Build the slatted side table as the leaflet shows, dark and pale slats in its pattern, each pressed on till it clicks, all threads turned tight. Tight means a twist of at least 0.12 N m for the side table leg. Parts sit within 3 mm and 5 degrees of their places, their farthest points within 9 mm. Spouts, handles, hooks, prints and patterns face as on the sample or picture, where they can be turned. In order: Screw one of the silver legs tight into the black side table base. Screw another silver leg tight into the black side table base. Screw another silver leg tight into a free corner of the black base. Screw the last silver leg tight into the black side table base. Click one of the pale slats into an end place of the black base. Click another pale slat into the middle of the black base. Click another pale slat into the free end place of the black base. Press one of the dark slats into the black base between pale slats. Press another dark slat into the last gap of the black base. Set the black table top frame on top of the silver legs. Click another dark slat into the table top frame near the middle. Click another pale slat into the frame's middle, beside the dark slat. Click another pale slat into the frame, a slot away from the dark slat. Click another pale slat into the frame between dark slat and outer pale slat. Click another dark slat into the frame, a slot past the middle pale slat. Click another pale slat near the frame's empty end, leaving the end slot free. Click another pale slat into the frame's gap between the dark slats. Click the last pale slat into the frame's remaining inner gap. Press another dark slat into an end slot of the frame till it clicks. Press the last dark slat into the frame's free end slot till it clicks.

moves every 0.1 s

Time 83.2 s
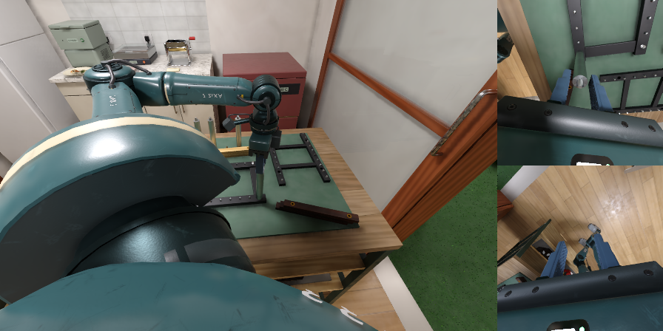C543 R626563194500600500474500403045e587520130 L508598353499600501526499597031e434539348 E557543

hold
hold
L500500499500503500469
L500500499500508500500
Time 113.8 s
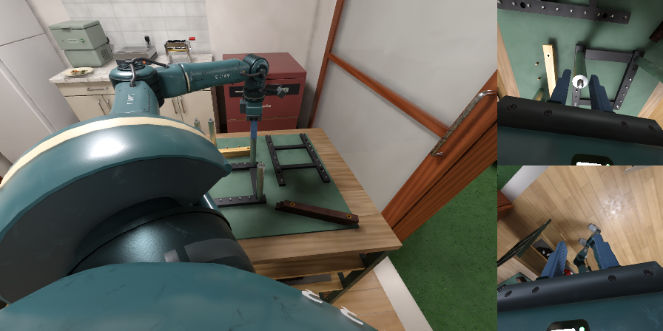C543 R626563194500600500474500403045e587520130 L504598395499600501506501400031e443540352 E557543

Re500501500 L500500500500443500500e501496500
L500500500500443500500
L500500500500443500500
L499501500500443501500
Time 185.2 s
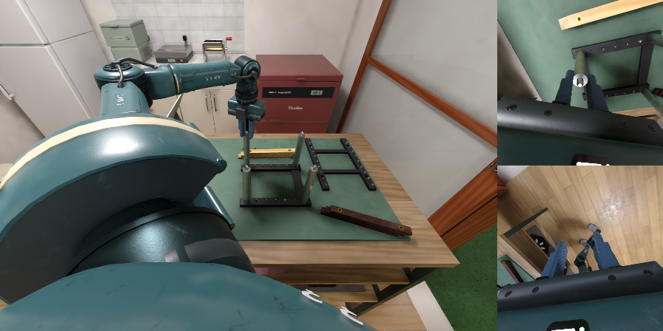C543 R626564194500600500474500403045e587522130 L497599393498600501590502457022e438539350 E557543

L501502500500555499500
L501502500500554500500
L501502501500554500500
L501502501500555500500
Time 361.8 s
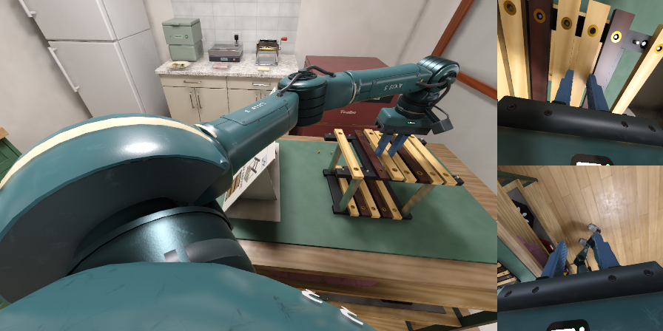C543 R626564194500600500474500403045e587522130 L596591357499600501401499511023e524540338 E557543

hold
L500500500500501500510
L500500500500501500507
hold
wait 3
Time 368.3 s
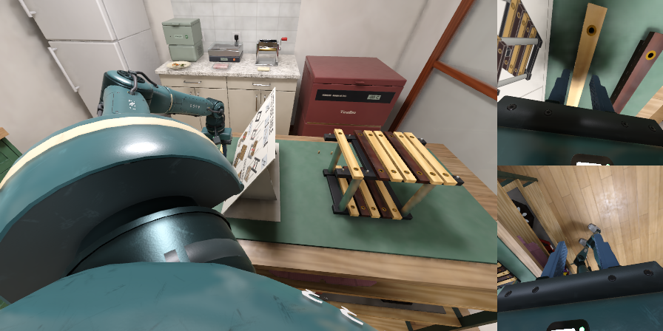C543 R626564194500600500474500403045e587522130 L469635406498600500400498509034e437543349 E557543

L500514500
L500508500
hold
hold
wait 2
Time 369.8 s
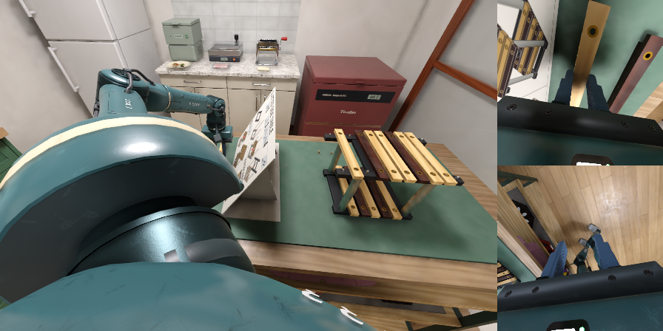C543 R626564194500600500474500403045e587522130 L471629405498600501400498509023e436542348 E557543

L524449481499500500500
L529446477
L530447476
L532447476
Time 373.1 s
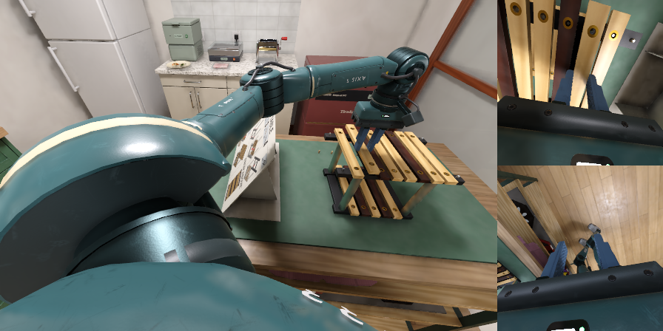C543 R626564194500600500474500403045e587522130 L580588359499600500401499511023e507542349 E557543

L500508500
L500505500
hold
hold
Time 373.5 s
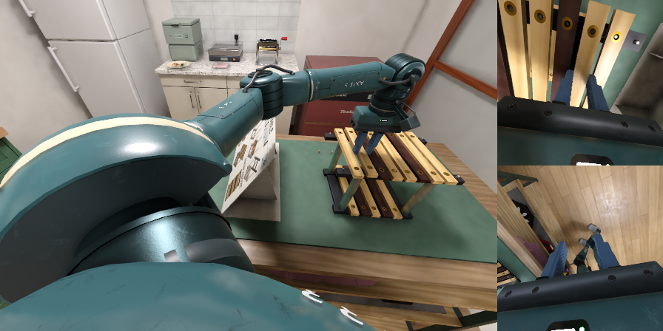C543 R626564194500600500474500403045e587522130 L580591359499600500401499511023e507543350 E557543

hold
L500500500500500500510
L500500501500500500507
hold
hold
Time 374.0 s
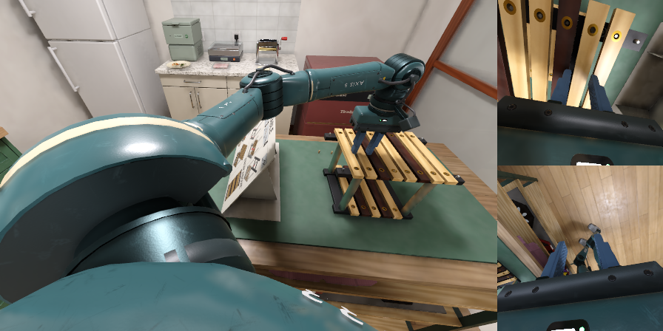C543 R626564194500600500474500403045e587522130 L580591359499600500401499511030e507543350 E557543

hold
hold
L501499504
L501496512
L501496514
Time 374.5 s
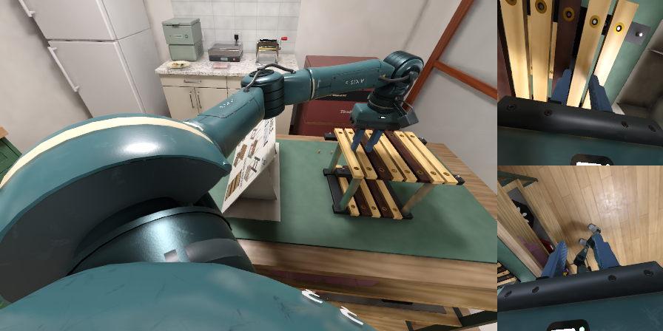C543 R626564194500600500474500403045e587522130 L580590363499600500401499510030e507542349 E557543

hold
hold
hold
L500500500
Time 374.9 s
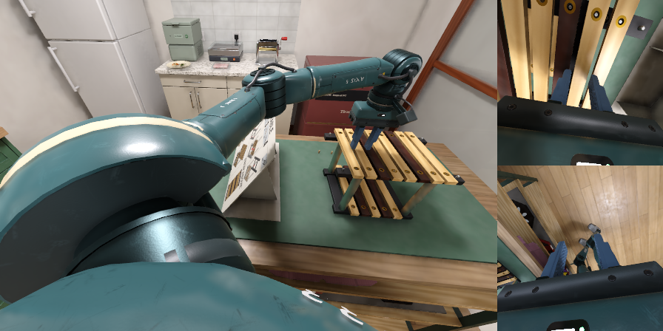C543 R626564194500600500474500403045e587522130 L580589363499600500401499511030e508542349 E557543

L500500500500500500481
hold
L500500500
hold
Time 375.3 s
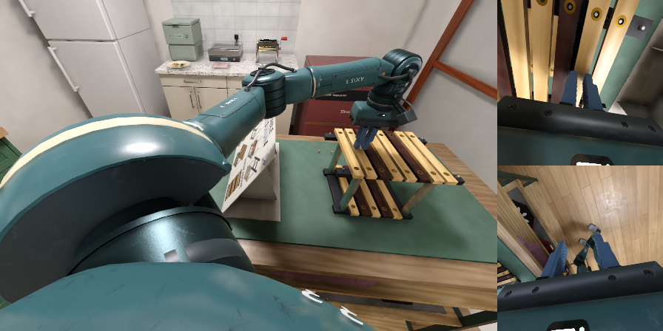C543 R626564194500600500474500403045e587522130 L580589363499600500401499511011e508542349 E557543

L500502500
L500505500
L500507500
L500508500
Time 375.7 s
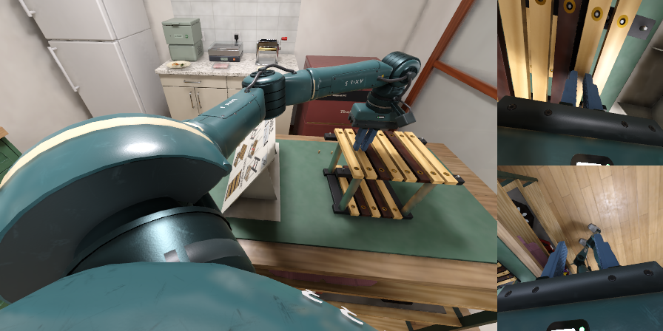C543 R626564194500600500474500403045e587522130 L581591363499600500401499511011e508543349 E557543

L500509500
L500512500
L500514501
hold
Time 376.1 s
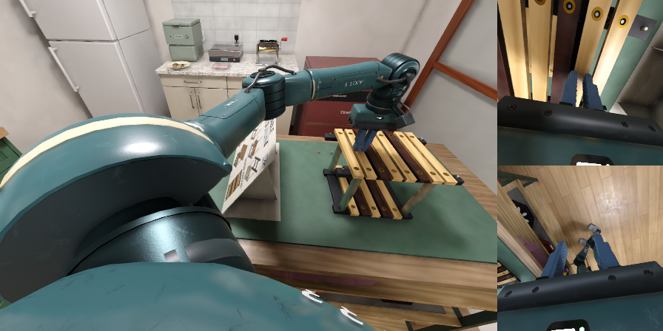C542 R626564194500600500474501403045e588522131 L581591364499600501401499511011e508543350 E557543

hold
hold
L498500501500499501535
L495486503500496501500
L481473509500486499500
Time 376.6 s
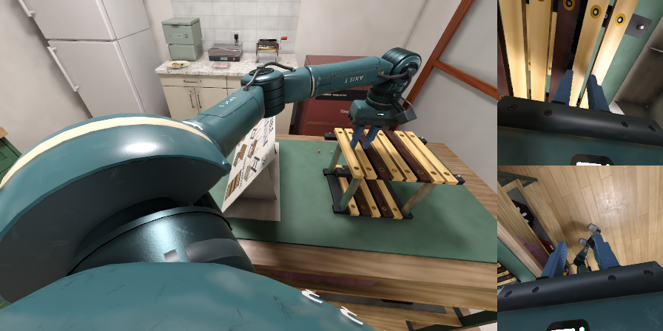C543 R626564194500600500474500403045e587522130 L579589364498600501400498508024e507542349 E557543

L464467514500476499500
L451472520500468500500
L447478523500464500500
L445480523499462500500
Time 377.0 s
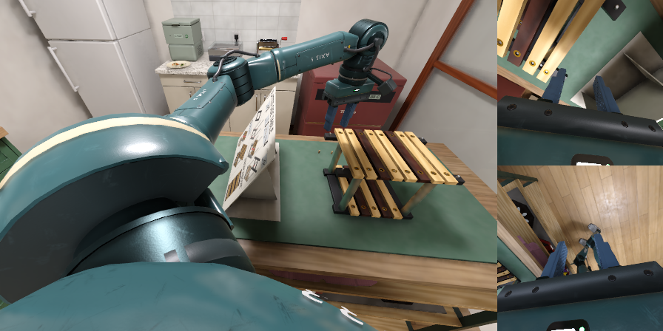C543 R626564194500600500474500403045e587522130 L559576373499600501409500460046e491538355 E557543

L445480522499462500500
L446481522500463500500
L446482523500462501500
L445485523500462501500
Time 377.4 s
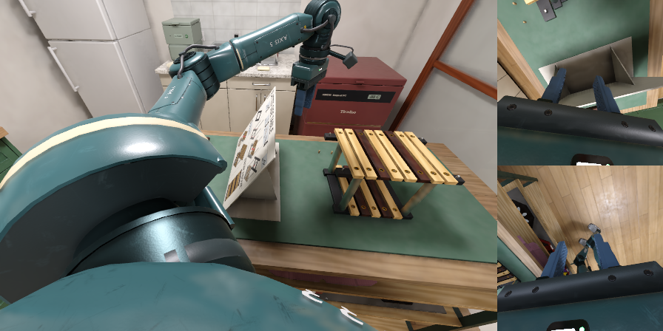C543 R626564194500600500474500403045e587522130 L536568383499600501443500418046e472537358 E557543

L444489523500462501500
L446494522500463500500
L451500521500465500500
L458512518500470500500
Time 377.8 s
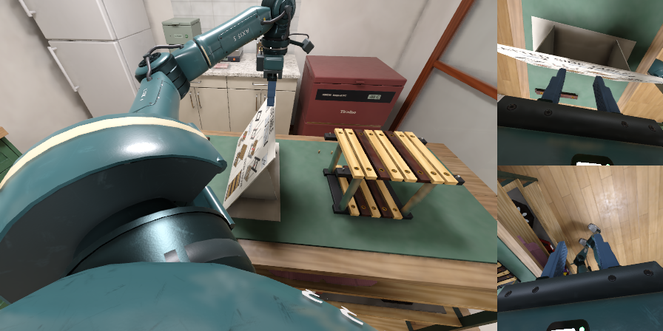C543 R626564194500600500474500403045e587522130 L516566391499600501487500401046e456537356 E557543

L464523515500475500500
L463532515500475501500
L459538517500472501500
L457540518500471500500
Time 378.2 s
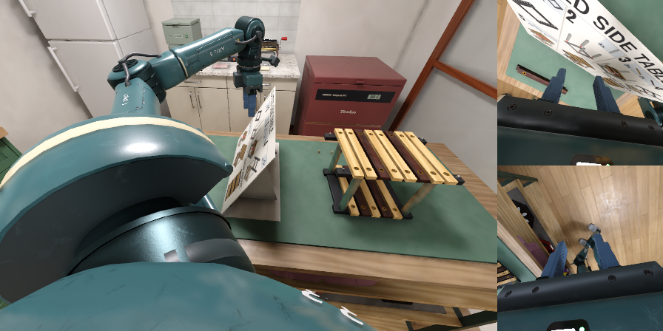C543 R626564194500600500474500403045e587522130 L497580399498600500531501405046e443539352 E557543

L456541518500470500500
L457541518500471500500
L457541518500471500500
L456540519500470500500
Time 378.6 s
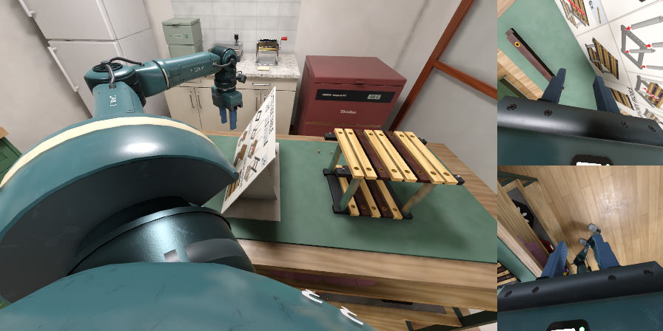C543 R626564194500600500474500403045e587522130 L479598407498600500568501427046e434539348 E557543

L456540518500470500500
L457540518501470500500
L458540518501471500500
L457540518500471500500
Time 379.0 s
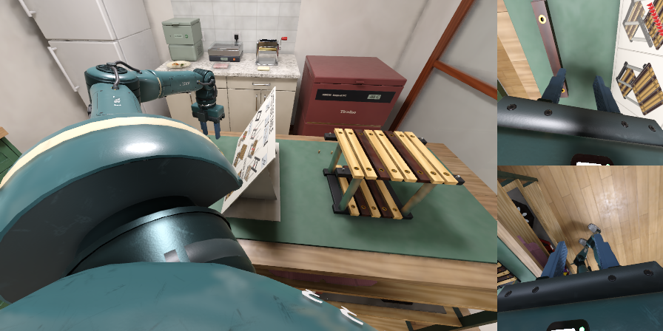C543 R626564194500600500474500403045e587522130 L460614414498600500593501462046e433540347 E557543

L460539517500473500500
L467532514501477501500
L477524510501484501500
L489512505500492500500
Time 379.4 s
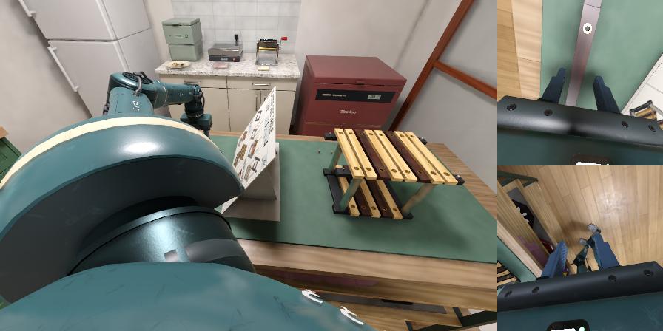C543 R626564194500600500474500403045e587522130 L448627419498600499600502491046e439544350 E557543

L497504501500498500500
L500500500
hold
hold
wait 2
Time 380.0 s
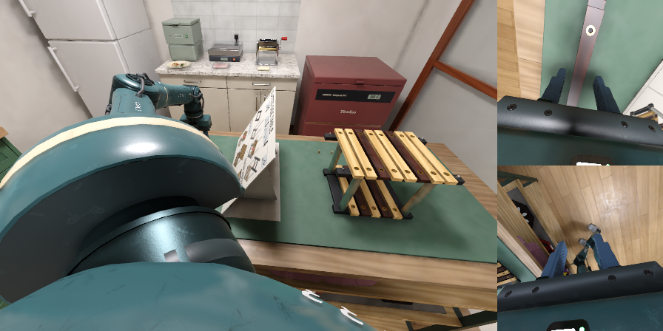C543 R626564194500600500474500403045e587522130 L448627419498600500600502491046e440545350 E557543

L500508500500500500488
L500515500e508503502
L501518500
L501514500
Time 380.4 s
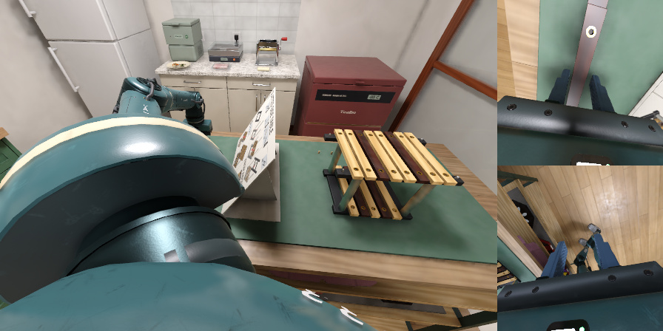C543 R626564194500600500474500403045e587522130 L448633419498600499600502491034e442547351 E557543

L500509499
L499503500
hold
hold
L500500500500500500466
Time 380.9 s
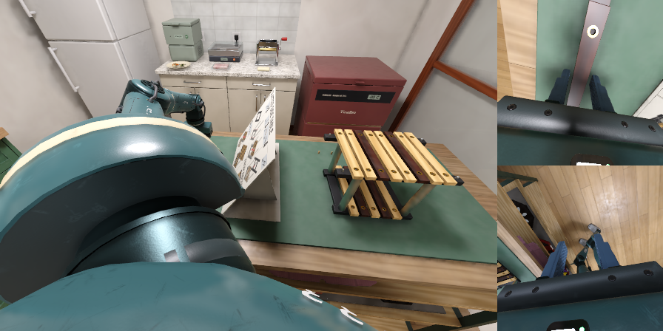C543 R626564194500600500474500403045e587522130 L448635419498600499600502491034e444548352 E557543

hold
hold
hold
hold
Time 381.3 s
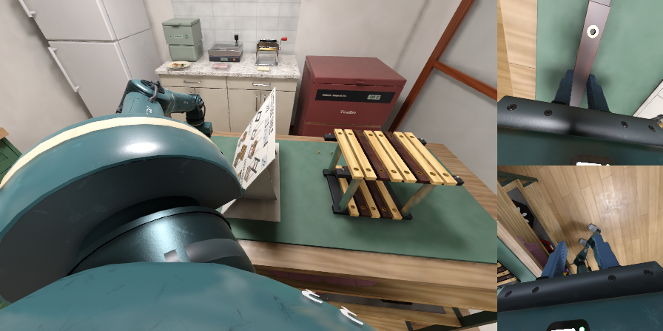C543 R626564194500600500474500403045e587522130 L448635419498600499600502491023e444548352 E557543

hold
L503485499
L508469497
L521458491
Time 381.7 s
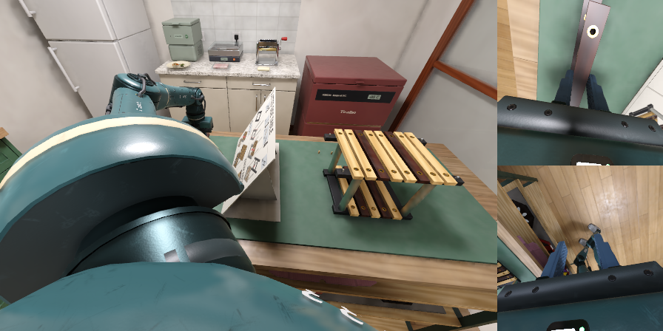C543 R626564194500600500474500403045e587522130 L449629419498600500600502491023e440545350 E557543

L534455485
L541455482500501500500
L543455481
L544456481
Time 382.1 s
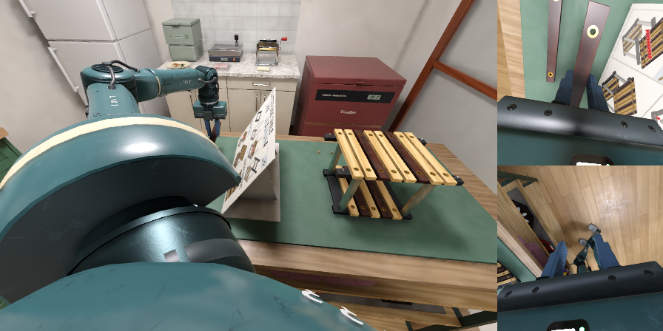C543 R626564194500600500474500403045e587522130 L467608411498600501600502491023e432539347 E557543

L544457481
L545457481
L545457481
L545456481
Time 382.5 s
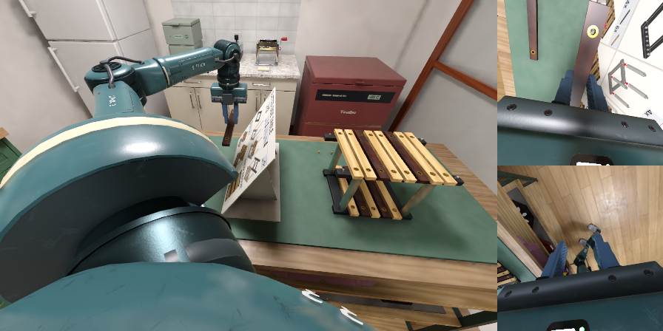C543 R626564194500600500474500403045e587522130 L486589403498600501600502491023e435539348 E557543

L544457482
L545456481499501500500
L544457481
Re500500500 L542462482e531493511
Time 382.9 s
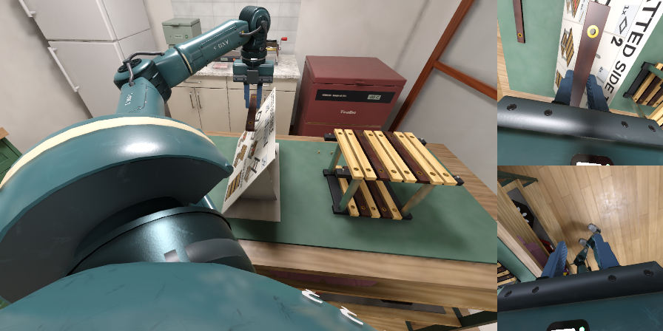C543 R626564194500600500474500403045e587522130 L505571395498600500600502491023e446539353 E557543

L542468482
L547480480
L553494478500501500500
L555507477
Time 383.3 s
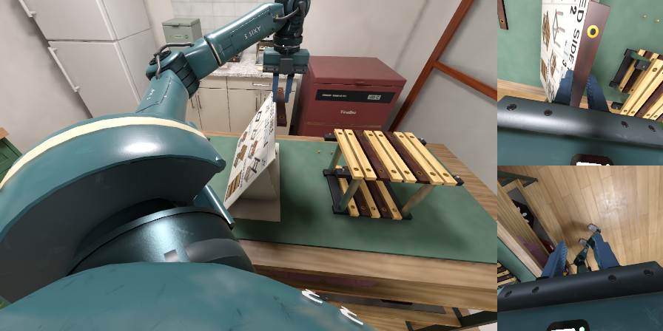C543 R626564194500600500474500403045e587522130 L523564387498600501600502490023e461536357 E557543

L554516477
L554523477500500499500
L555526477
L554526478
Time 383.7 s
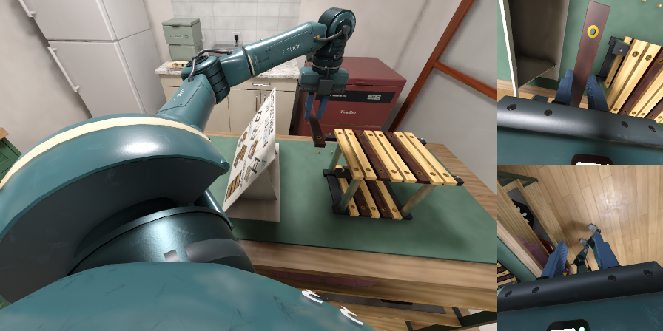C543 R626564194500600500474500403045e587522130 L548574376499600501599501490023e477539358 E557543

L552525479500501500500
L543521482
L530515487
L515508493
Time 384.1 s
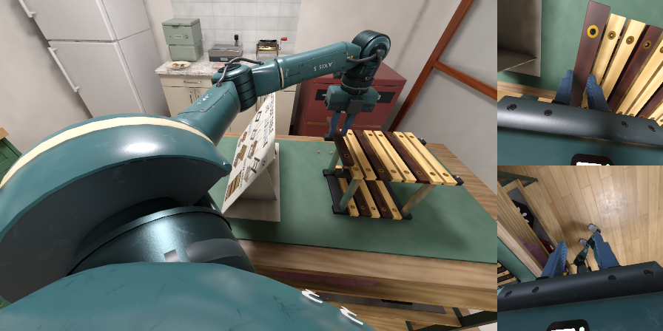C543 R626564194500600500474500403045e587522130 L563582370498600501599502489023e492542355 E557543

hold
hold
hold
L500508501
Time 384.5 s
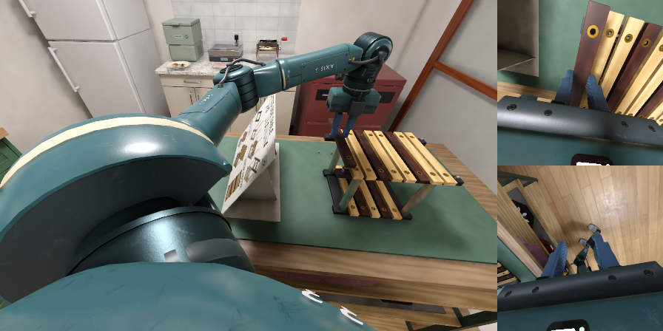C543 R626564194500600500474500403045e587522130 L565583369499600501599501489023e493542355 E557543

L500516501
L499517502
L499513501
L500509500
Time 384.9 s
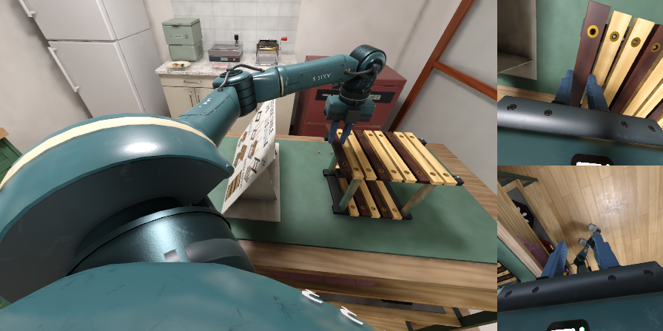C543 R626564194500600500474500403045e587522130 L565589370499600501599501489023e493544355 E557543

L500508500
L500505500
hold
hold
L500500500500500500540
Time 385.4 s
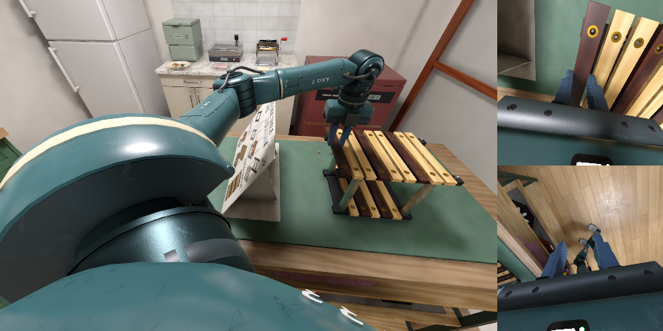C543 R626564194500600500474500403045e587522130 L565591369499600501599501489023e493545355 E557543

L500500500500500500540
L500500500500500500540
L500500500500500500540
L500500500500500500540
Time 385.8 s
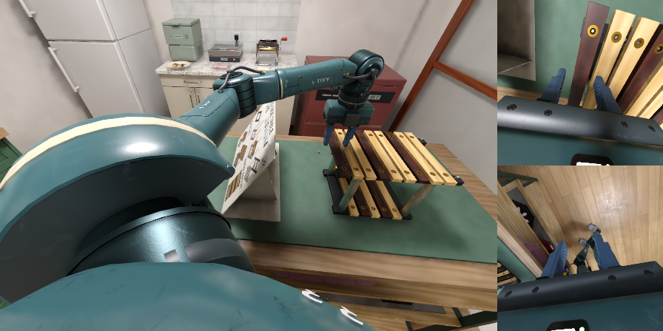C543 R626564194500600500474500403045e587522130 L565591369499600500599501489051e493545355 E557543

L500500500500500500540
L500500500500500500540
L500500500500500500540
hold
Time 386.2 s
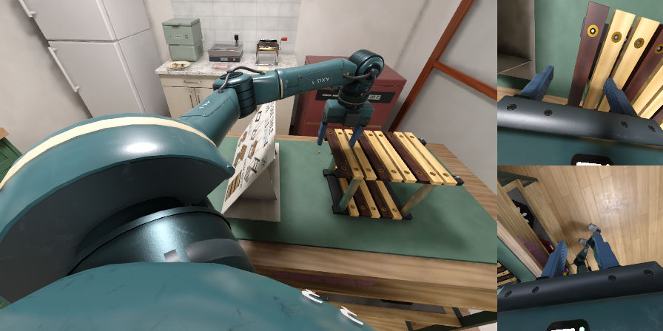C543 R626564194500600500474500403045e587522130 L565591369499600500599501489087e493545355 E557543

hold
hold
hold
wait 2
L501499500
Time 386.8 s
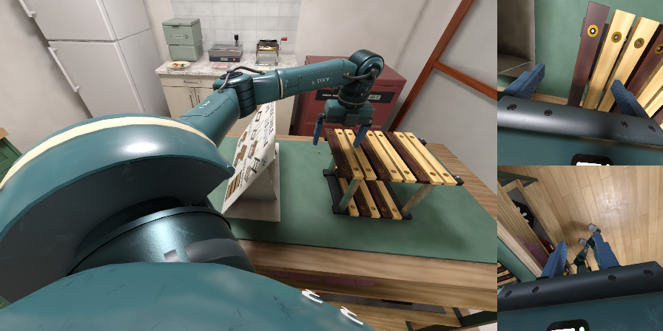C543 R626564194500600500474500403045e587522130 L565591369499600500599501489109e493545355 E557543

L507495497500500499500
L515492494500500498500
L523494491500500498500
L528498489500500497500
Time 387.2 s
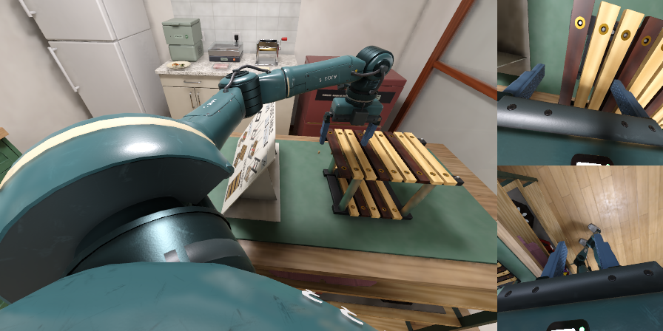C543 R626564194500600500474500403045e587522130 L570589367501600500599499489109e497544353 E557543

L528500489
L524499491500500498500
L514499495
L505500498500500499500
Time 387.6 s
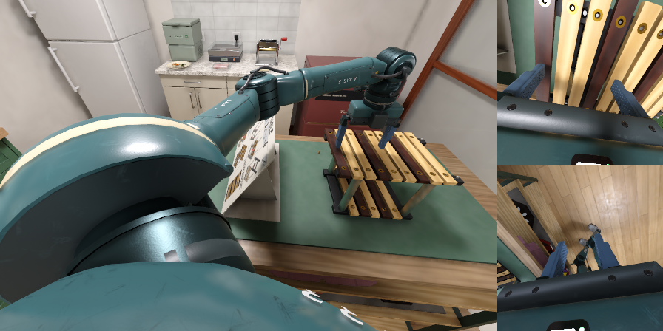C543 R626564194500600500474500403045e587522130 L580589363503600500599497489109e505544350 E557543

hold
hold
hold
L500503500
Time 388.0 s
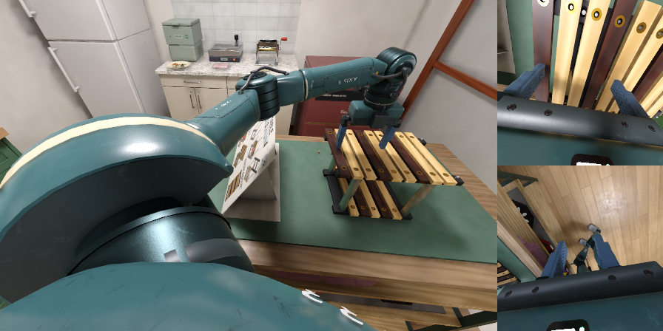C543 R626564194500600500474500403045e587522130 L580589363504600500599496489109e505544350 E557543

L500506500
L500507501
L500507501
L500507500
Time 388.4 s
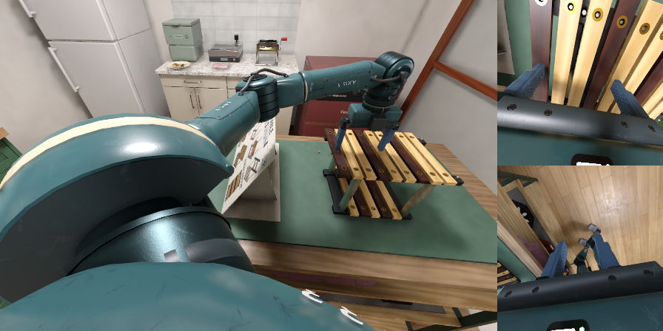C543 R626564194500600500474500403045e587522130 L580591364504600500599496489109e505545351 E557543

L501510500
L501513500
L501514500
L501517500
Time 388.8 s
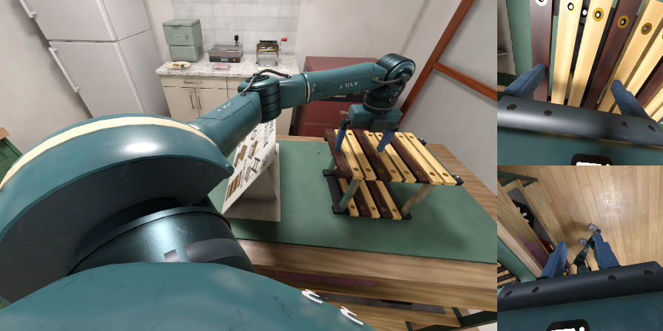C542 R626565194500600500474500403045e588522131 L580591364502600501599498489109e506545350 E557543

L501519500
hold
L502518500
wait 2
L500502501499500497460
